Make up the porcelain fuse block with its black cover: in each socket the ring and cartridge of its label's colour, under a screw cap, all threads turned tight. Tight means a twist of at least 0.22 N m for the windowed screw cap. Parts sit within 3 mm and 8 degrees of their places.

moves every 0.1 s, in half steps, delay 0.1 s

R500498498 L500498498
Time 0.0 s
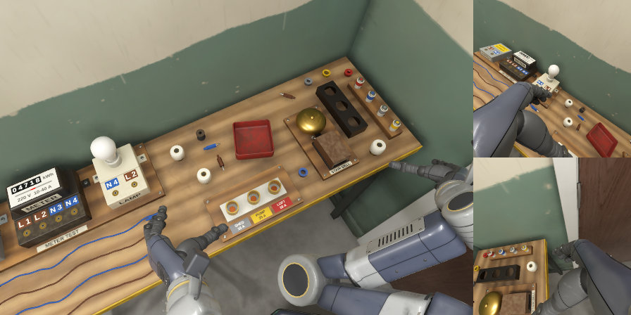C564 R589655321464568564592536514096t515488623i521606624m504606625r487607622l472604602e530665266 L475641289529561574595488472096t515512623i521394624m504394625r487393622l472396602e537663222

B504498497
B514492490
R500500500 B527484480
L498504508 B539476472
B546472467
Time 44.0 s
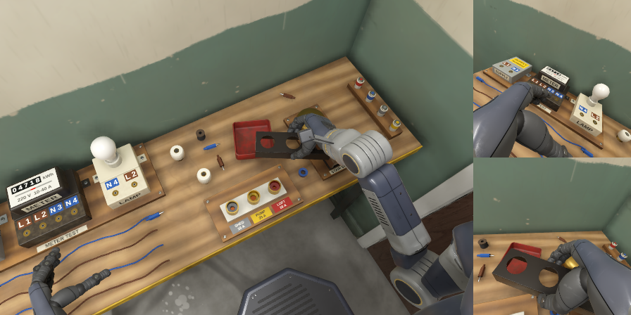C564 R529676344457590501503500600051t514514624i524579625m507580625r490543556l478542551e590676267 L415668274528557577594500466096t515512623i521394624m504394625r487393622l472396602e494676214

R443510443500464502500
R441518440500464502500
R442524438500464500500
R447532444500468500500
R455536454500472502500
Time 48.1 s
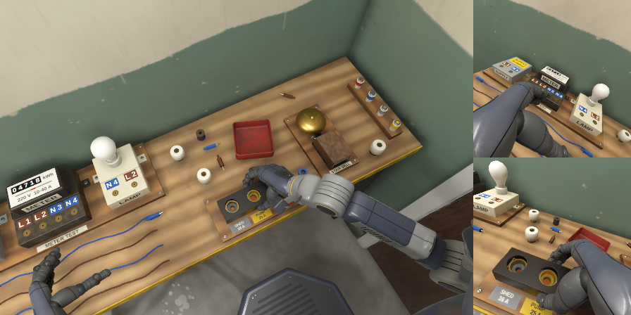C564 R507697320459590484455496589051t517514624i524580626m507580625r490543556l478542551e608674272 L416668274528557577594500466096t515512623i521394624m504394625r487393622l472396602e494676215

R502520498
R502510498
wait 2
Rt502516498i499492499m499493499
R500498498t500499500i500499500m500499500
Rt500498500i500501500m500501500
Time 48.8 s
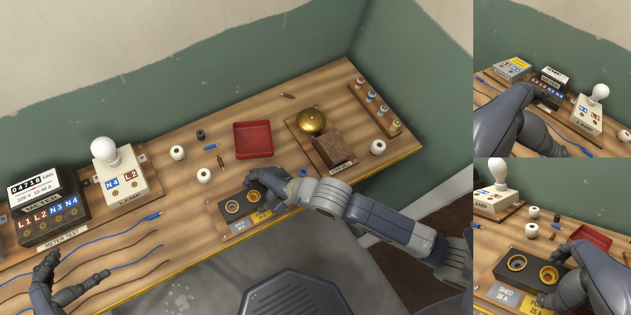C564 R507700320459590484455495589051t517513624i524580626m507580625r490543556l478542551e610673273 L415668274528557577594500466096t515512623i521394624m504394625r487393622l472396602e494676215

R502494498t500497500i500503500m500502500
R504484499t500497500i500504500m500504500
R508470502t500493500i500508500m500508500r500499502l500499501
R510456502t499494500i500506500r500500504l501498505
R512450503t499496500i500503500m500504500r500499503l500499504
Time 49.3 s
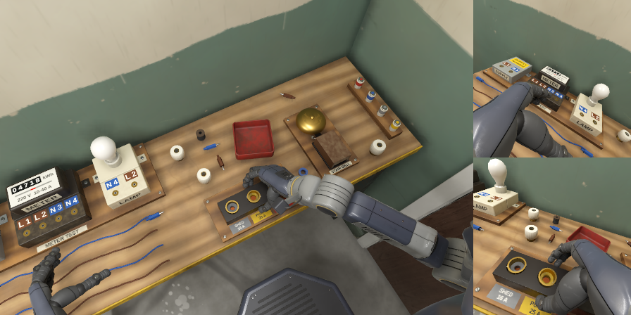C564 R507697320459590484455496589062t517508624i524585626m507585625r490543556l478541551e609673273 L415668274528557577594500466096t515512623i521394624m504394625r487393622l472396602e494676215

R512456503t499499500r500498506l501498504
R508468500r500498505l500499505
R504482499t499501500r500500503
Rr500500502
Rr500500502
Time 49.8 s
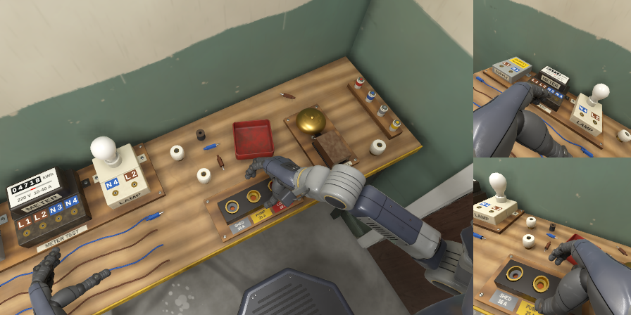C564 R509687321459590484455496589069t516505624i524589626m507589625r490541564l478539558e606674271 L415668274528557577594500466096t515512623i521394624m504394625r487393622l472396602e494676215

hold
hold
Rt500498500i499502500m499494499
Rt500493500i496508500m498478491
Rt500487500i494514499m499459469
Rt500485498i493514498m500464458
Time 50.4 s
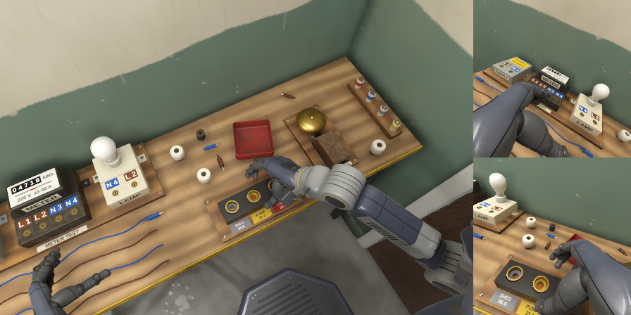C564 R509687321459590484455496589068t515501625i522594626m505574620r490541566l478539559e606674271 L415668274528557577594500466096t515512623i521394624m504394625r487393622l472396602e494676215

Ri495509498m502479461
Rt500495499m501494478
hold
Rm500499497
R502496498t500509501i499496501
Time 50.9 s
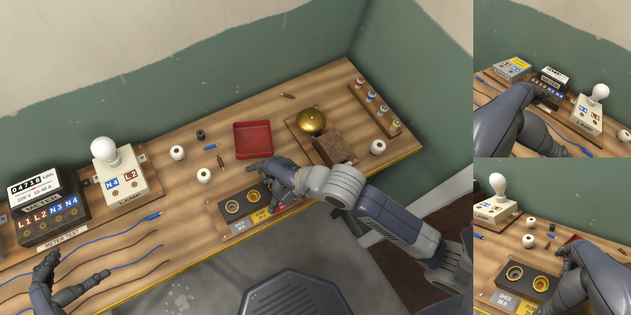C564 R509687321459590484455496589072t515488623i516606624m506544575r490541566l478539559e606674271 L415668274528557577594500466096t515512623i521394624m504394625r487393622l472396602e494676215

R504480501t500516502i499488502m500500499
R510462502500502502500t500515501i500488501
R535454508499510504500t500512500i500487500
R564454516497520505500t500511500i500489500
R587466523496528509500t500513500i500487500e578478500
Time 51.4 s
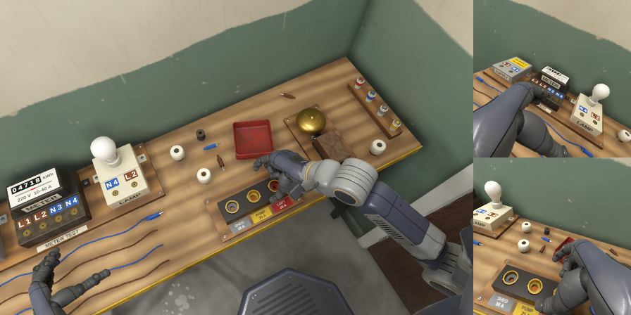C564 R514680322457589486460495592046t515506625i515590625m506544574r490541566l478539559e605674270 L415668274528557577594500466096t515512623i521394624m504394625r487393622l472396602e494676215

R597480527496534511500t500513500i500487500e600464493
R597488525496536511500t500510500i500488500e599454478
R591494523497536512500t500500499i500497500
R585498522497534512500t501509498i501489498m500500498r500500499l501500499
R583500522498534510500t500502500i500496500m500500501r500500501l501500500
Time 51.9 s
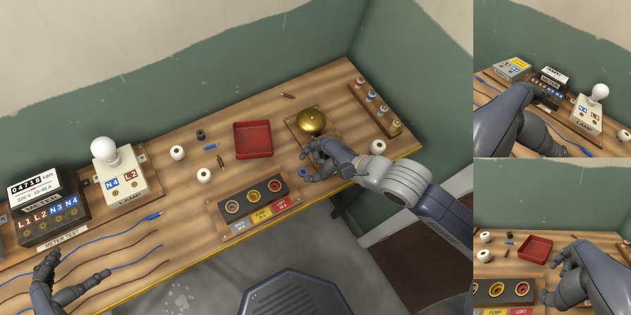C564 R538675330445584499492496600025t515519624i515575625m506544574r490541566l478539559e628664266 L416668274528557577594500466096t515512623i521394624m504394625r487393622l472396602e494676214

R581502521500534510500m500500501e538454435
R579504521501534513500t500503500i500497500m500500501r500500501e527454432
R577506521501536513500t501515496i502485496m500500497r500500497l500501498e513462431
R577508521502536511500t499500500i500501500m500501500r500499500l500500501
R575508520502534511500t499496501i499505501m500500501l500500501
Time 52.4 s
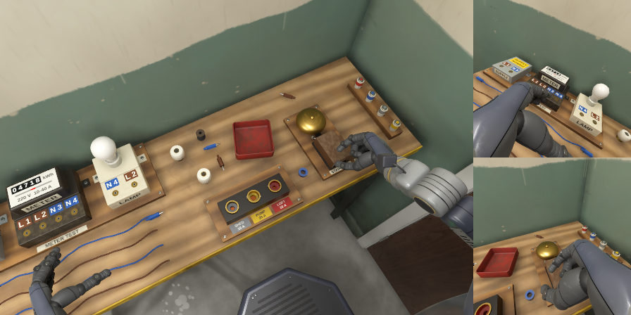C564 R560676337439577518525497597007t516530622i517562623m506543573r490541565l479539558e638652248 L416668274528557577594500466096t515512623i521394624m504394625r487393622l472396602e494676214

R573508522502534511500r500500502
R575510522504536511500
R575512524506536509500e463498453
R575514524506536509500
R577516524506536509500
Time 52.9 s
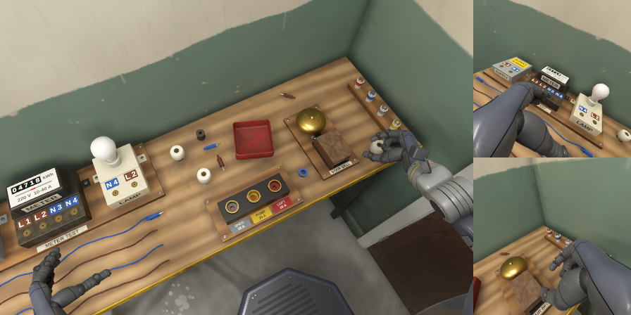C564 R578678344440571538552498585019t514523624i515570625m506543575r490540566l479539560e631649232 L416668274528557577594500466096t515512623i521394624m504394625r487393622l472396602e494676214

R578516527506536509500
R578518529507536508500
R579524533509534508500e448534503
R580528536509534508500e448538513
R574534536507532506500e444544523
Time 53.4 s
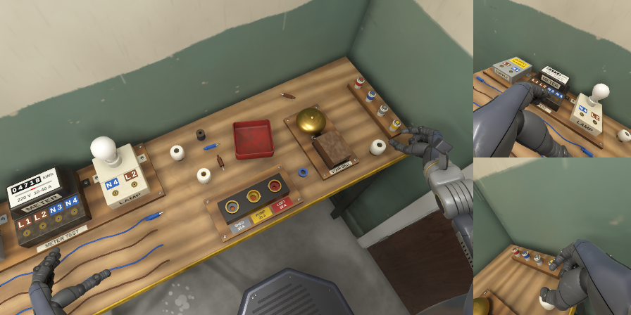C564 R602684354452562563579500561019t514523624i515570625m506543575r490540566l479539560e618655228 L416668274528557577594500466096t515512623i521394624m504394625r487393622l472396602e494676214

R560536537507528506500e444544531
R536534532505520503500e454534531
R516528522504512501500e466524524
R506516509e481514512
Re493504505
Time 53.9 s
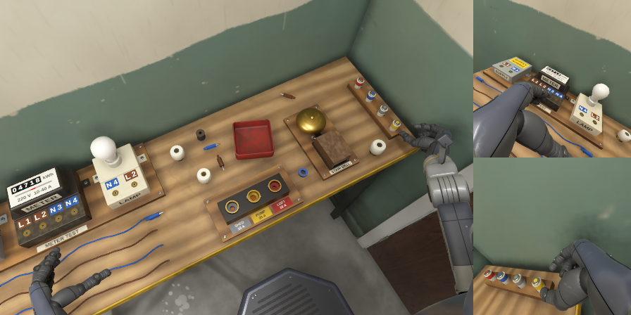C564 R613692363463557573589500545019t514523624i515570625m506543575r490540566l479539560e605664235 L416668274528558577594500466096t515512623i521394624m504394625r487393622l472396602e494676214

R500498498
hold
R498502502
R491510512
R486520526498500500500
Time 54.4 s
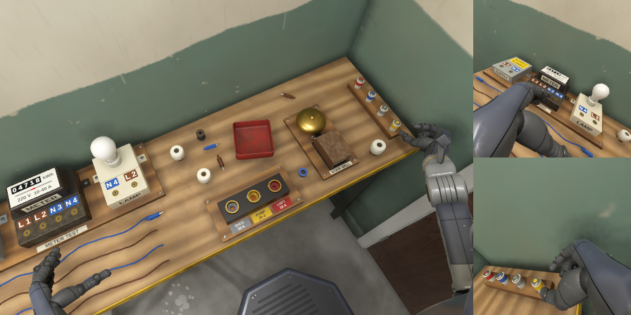C564 R613693364463557574589500545019t514523624i515570625m506543575r490540566l479539560e604665235 L416668274528557577594500466096t515512623i521394624m504394625r487393622l472396602e494676214

R483524531
R483524531t501505500i500497500
R488520526t500512500i500489500
R492514519i500489500
R496506507t500504499i500497499m500500499r500500499
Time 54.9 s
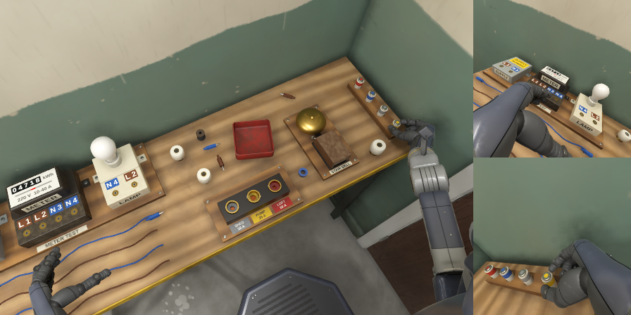C564 R608699371463558573589500545009t515530625i515565626m506543575r490540566l479539560e599670243 L416668274528557577594500466096t515512623i521394624m504394625r487393622l472396602e494676214

Rt501509497i501492497m500500498r500500498l500500498
Rt502517494i503484494m500500497r500500497
Rt502520493i503481493m500500497r500500497l501500497
Rm500500497r500500497
Ri503481493m500500497r500500497l501501497
Rm500500497r500500497
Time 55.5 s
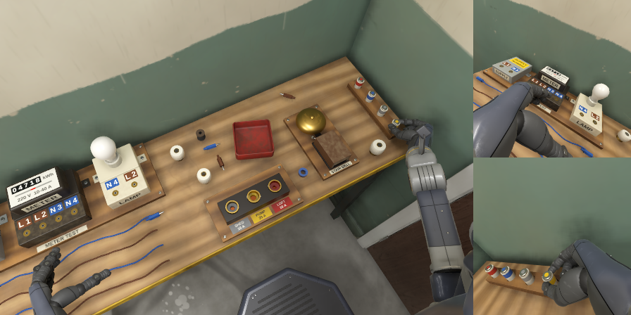C564 R608699372464558573589500545006t515532624i515563625m506544571r490540563l479539557e599670244 L416668274528557577594500466096t515512623i521394624m504394625r487393622l472396602e494676214

R502490498m500500497r500500497l500500498
R500480498t501519493m500500497r500500497l500500498
R500472500
R498468498m500500497r500501498l500501498
R486460491
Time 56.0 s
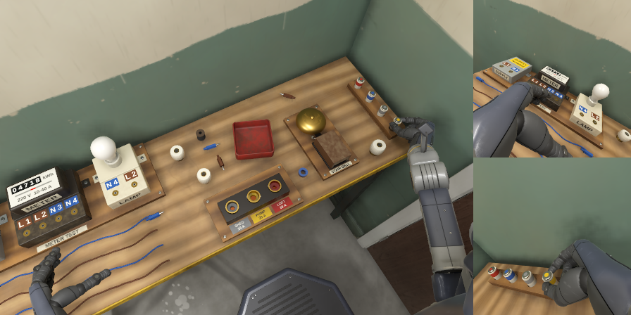C564 R608696372464558573589500545006t515533624i515563625m507544567r491540559l479540553e599670244 L416668274528557577594500466096t515512623i521394624m504394625r487393622l472396602e494676214

R467454483502496502500
R445454470502492502500m500501498r499501499l500501499e518486473
R427458460500490500500e519482467
R417466456500488500500e515480466
R413472455502488502500r500501499e513478468
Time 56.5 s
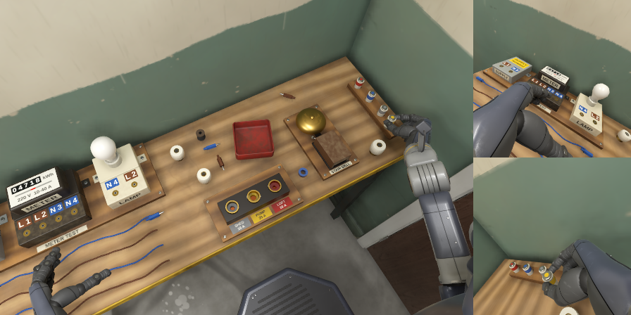C564 R599686367460557572588500548006t515533624i515563625m507544564r490541557l479541552e602668239 L416668274528557577594500466096t515512623i521394624m504394625r487393622l472396602e494676214

R412478455502486502500e514480470
R412482455502486500500e513482476
R410484452502484500500e514486481
R410486452502484502500e515488487
R410490454500484502500
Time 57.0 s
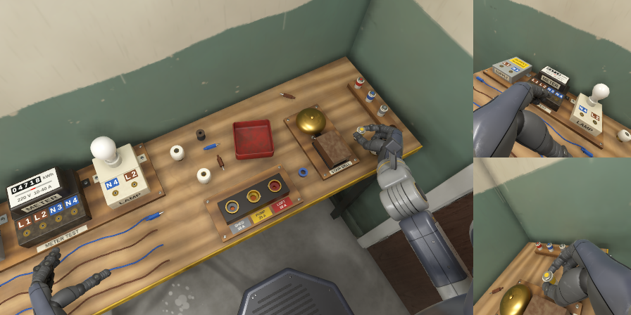C564 R572679353451556567581500559006t515533624i515563625m507545563r490542556l478542551e606663232 L416668274528557577594500466096t515512623i521394624m504394625r487393622l472396602e494676214

R410492454500484502500
R410494454502484502500
R410496452502484502500
R410498452502484502500
R410500454500484502500
